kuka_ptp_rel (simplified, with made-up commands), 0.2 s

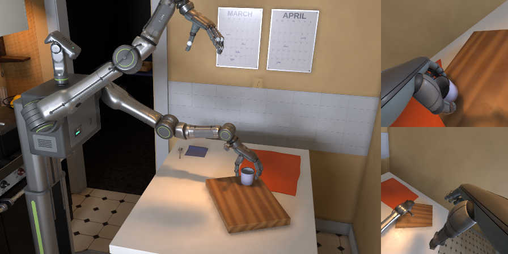R joints 123 6 32 13 -113 28, 708 57 1666, 0 0 -100, 100 0 0, 114, tips 18 -13 147, 25 124 148, 5 125 149, -15 125 145, -33 123 122. L joints 60 10 43 8 -63 10, 915 207 1008, 0 0 -100, -100 0 0, 79, tips 18 -8 148, 25 -104 149, 4 -104 149, -15 -105 145, -33 -105 130. Torso joints 869. Camera 1033 -1508 1992, -22 89 -39, 97 24 1

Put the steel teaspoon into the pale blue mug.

L: GRIP(79.6)
